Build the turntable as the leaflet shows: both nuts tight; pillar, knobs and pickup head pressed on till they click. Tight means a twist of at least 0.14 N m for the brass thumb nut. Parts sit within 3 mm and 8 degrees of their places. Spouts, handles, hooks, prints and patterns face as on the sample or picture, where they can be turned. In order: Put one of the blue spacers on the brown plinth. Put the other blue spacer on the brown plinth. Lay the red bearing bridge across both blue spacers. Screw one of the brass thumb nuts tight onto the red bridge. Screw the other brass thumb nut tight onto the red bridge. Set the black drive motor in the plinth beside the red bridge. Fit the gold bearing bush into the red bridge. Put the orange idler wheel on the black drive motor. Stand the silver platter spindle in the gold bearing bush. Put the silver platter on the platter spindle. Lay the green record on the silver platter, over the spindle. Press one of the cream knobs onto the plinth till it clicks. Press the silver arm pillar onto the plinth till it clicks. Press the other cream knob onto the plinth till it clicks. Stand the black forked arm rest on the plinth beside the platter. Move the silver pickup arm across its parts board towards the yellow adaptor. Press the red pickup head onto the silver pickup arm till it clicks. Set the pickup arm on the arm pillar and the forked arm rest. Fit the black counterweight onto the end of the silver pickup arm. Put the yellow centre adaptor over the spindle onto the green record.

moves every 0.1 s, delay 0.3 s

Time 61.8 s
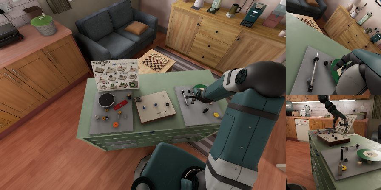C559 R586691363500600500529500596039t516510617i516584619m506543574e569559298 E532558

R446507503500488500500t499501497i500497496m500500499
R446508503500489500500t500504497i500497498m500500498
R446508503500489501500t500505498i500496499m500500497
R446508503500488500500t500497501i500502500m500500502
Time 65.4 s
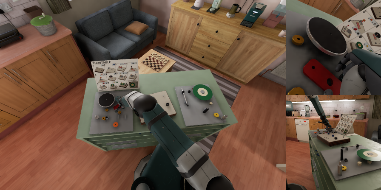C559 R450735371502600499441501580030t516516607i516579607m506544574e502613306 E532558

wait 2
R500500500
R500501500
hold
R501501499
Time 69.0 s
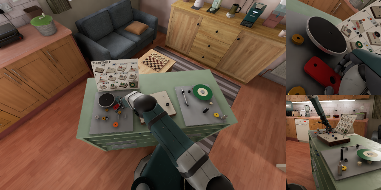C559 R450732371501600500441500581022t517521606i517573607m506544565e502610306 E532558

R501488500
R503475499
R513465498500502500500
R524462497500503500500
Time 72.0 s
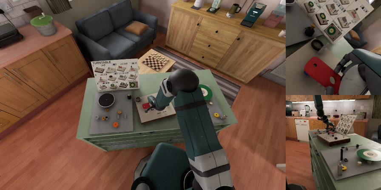C559 R514718362500600500475500597022t517521606i517573607m506544565e532581312 E532558

R500505500
R500505500
R500504500
R500504500
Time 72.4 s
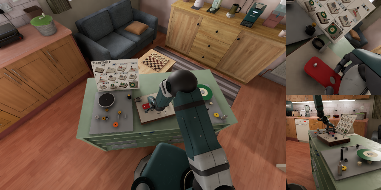C559 R514720362500600500475500597022t517521606i517573607m506544565e532583313 E532558

R500504499
hold
hold
hold
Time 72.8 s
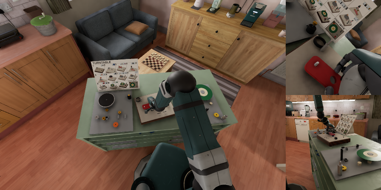C558 R514722363500600500475500597022t517521606i517573607m506544565e531584313 E532558

R500500500500500500500
hold
hold
hold
R500500500
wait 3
Rt500502500i500497500m500501500
Rt500501500i500499500m500501500
Rt500499500i500501500m500499500
Rt499496500i500504500m500499500
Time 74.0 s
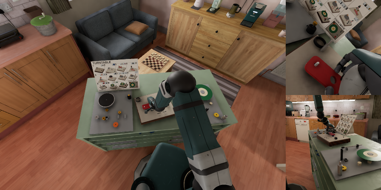C559 R514722363500600500475500597022t517521606i517573607m506544565e531584313 E532558

Rt499495501i500505500
hold
Ri499502500m500500504
Rm500500506
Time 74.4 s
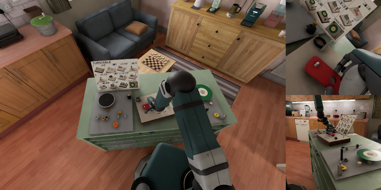C559 R514722362500600500475500597025t516519606i517575608m506543565e531584313 E532558

R500498500m500500506
R501490500m500500505
R501482499m500500504
R501478499
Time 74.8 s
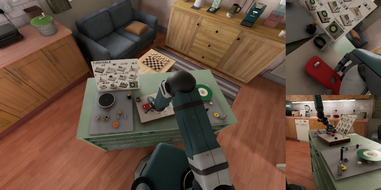C559 R514722363500600500475500597030t516516607i516578608m506543569e531584313 E532558

R500480499
R500488500
R500496500
hold
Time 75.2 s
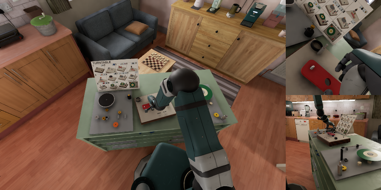C558 R514714362500600500475500597030t516516607i516578608m506543574e532577310 E532558

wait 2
Rt501498504i499504506
Rt502490513i498513515
Rt500481516i499522516
Rt499476511i501519509
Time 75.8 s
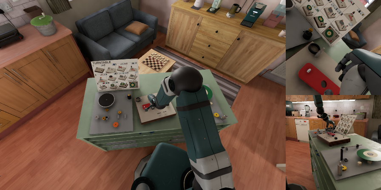C559 R514712362500600500475500597030t516516607i516578608m506543574e532576309 E532558

Rt499482503i502510502
Rt500491500i501505499
Rt499496499
hold
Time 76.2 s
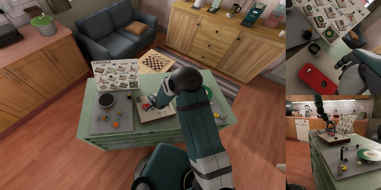C559 R514712362500600500475500597063t516494624i515602624m506543574e532576309 E532558

hold
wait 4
R497489500500499500500t501517502i500482502
R490479499500498500500
R474481496500494500500t500515501i500485501
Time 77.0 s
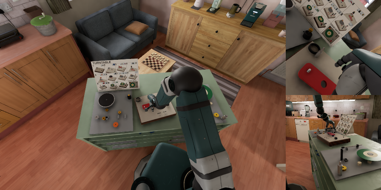C559 R514712362500600500475500597071t515488623i515605624m506543574e532576309 E532558

R458491493500491500500t500511500i500489500
R449501492500489500500t500511500i500489500
R447509492500489500500t500513500i500489500
R447513491500489500500t500511500i500495500
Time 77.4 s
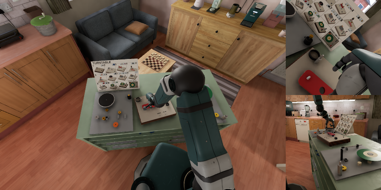C558 R506706361500600500469500595045t516505625i515587626m506543574e527571305 E532558

R447514491500490500500i500495500
R447516491500490500500t500500499i500495499
R448517491500491500500t500502500i500497500
R450518491500491501500t500502499i500496499
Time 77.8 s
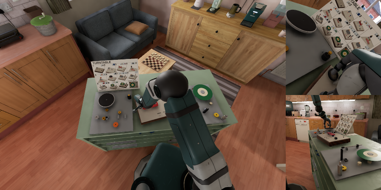C559 R484710358500600500454500589026t515518625i515576626m506543574e515577303 E532558

R453518492500492501500t500502500i500501500
R460517493500493501500i500501500
R468516494500495501500
R479514496500497501500
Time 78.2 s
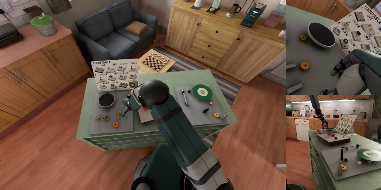C559 R463718355501600500442501581022t516521624i515571625m506543574e504587301 E532558

R488511497500498500500
R495506498
hold
hold
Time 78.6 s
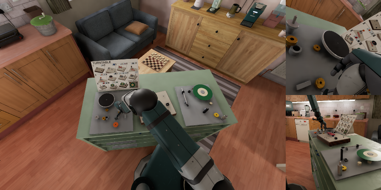C559 R451724353500600499437501577022t516521624i515573625m506543574e499595300 E532558

hold
R500507500
R500515501501500501500
R500516501
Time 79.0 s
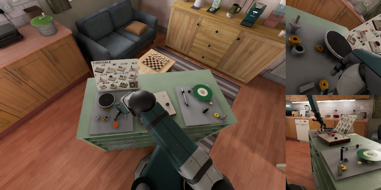C559 R450725353500600499436501577022t516521624i515573625m506543574e499595300 E532558

R500512500500500500500
R501506499
hold
hold
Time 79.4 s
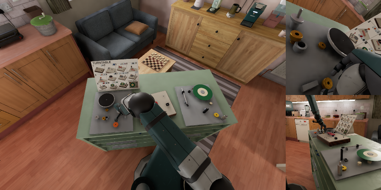C559 R450731353500600500436500577022t516521624i515573625m506543574e498601301 E532558

hold
Rt500504500i500496500
hold
Rt500504500i500496500
R500500500t500504500i500496500
Ri499496500
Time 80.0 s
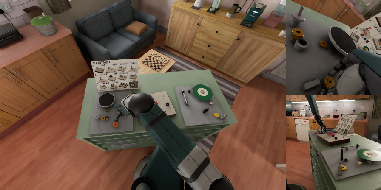C559 R450732353500600500436500577020t516522624i515571625m506543574e498601301 E532558

Rt499503500i499496500
Rt499504500i500495500
Ri501495500
Rt500501500i500498500
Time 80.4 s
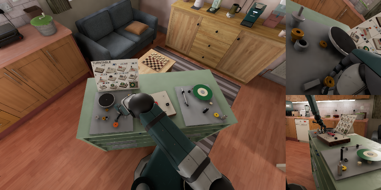C559 R450732353500600500436500577013t516527624i515567625m506543574e498601301 E532558

Rt501504499i501495499m500500499
Rt501508497i501492497m500500497
Rt501510497i501490497
R502494500m500500497
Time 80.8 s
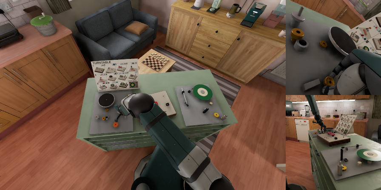C559 R450732353500600500436500577011t515528625i515565626m506543574e498601301 E532558

R506485501500501500500t501511498i502490498m500500497
R517478502500503500500i502490497m500500497
R533477503500505500500m500500497
R544478505500507500500
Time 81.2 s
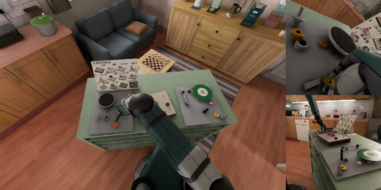C559 R451730353500600500436500577010t515529624i515563625m507543571e499598301 E532558

R548479506500508500500i501490497m500500497
R549481506500509500500
R550482506500509500500m500500497
R550484506499509499500
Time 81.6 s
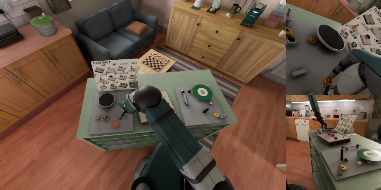C559 R465720354500600500443499582009t516529624i516563625m507543567e507586303 E532558

R548485506499509499500
R544488505500508500500m500501499
R538491504500507500500
R529496504500506500500
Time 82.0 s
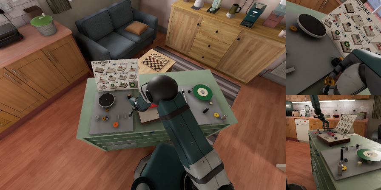C559 R486713357500600500455500589009t516529624i515563625m507544564e518577305 E532558

R519503503
R511505502500502499500
hold
hold
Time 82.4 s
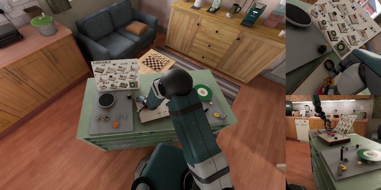C559 R500710358499600500464499593010t516529624i515563625m507544563e525574306 E532558

hold
R500501500
R501503501
R501505502
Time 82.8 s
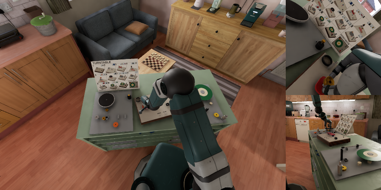C559 R502711358500600500465500594010t516529624i515563625m507544563e525575307 E532558

R500505501
R500505500
R500505500
R500505500
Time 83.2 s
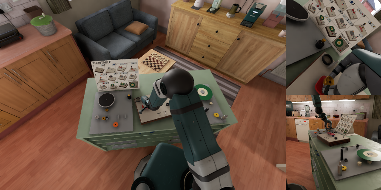C559 R502713359500600500465500594010t516529624i515563625m507544563e525577307 E532558

R500505500
R500504499
hold
R500500500
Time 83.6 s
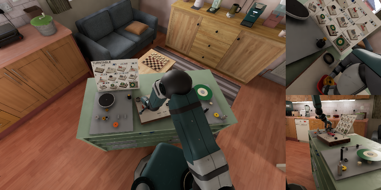C559 R502715359500600500465500594010t516529624i515563625m507544563e525579308 E532558

hold
hold
hold
hold
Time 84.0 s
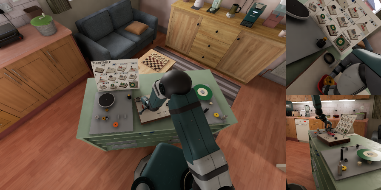C559 R502715359500600500465500594012t516528624i515565626m507544563e525578308 E532558

hold
Rt501505499i501495499
Rt500499500i500499500
Rt500498500i500502500
Rt500496500i500504500
Rt500493500i500508500m500500502
Rm500500506
Rt500496500
Ri500501500m500500506
Rm500499505
Rm499499504
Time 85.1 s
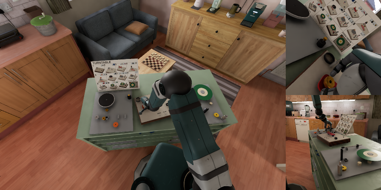C559 R502715359500600500465500594022t516521624i515572626m507544568e525579308 E532558

R501498498m499500503
R501496496
R502496495m500500501
R504498495500501500500
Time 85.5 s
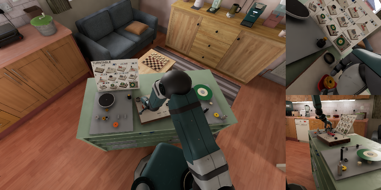C559 R502715359500600500465500594022t515521624i515572626m506543573e525578308 E532558

R507500496
R510501497500502500500
R511501495499502500500
R510500492499502500500
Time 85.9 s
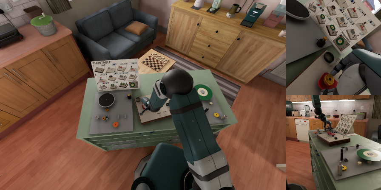C559 R504714357500600500466500594023t515521624i515574626m506543574e526577308 E532558

R508500490i500495499
R505500489
R501501487500499500500i501493499
R497500488500498500500
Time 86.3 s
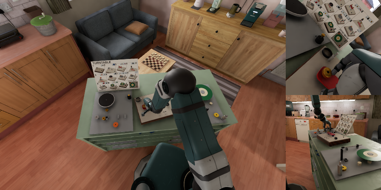C559 R508714354500600500468500595024t515521624i514577626m506543574e527576308 E532558

R494500490500498500500i501496500
R490500493500497500500i501497500
R488500496500497500500
R487500499500497500500i500501500
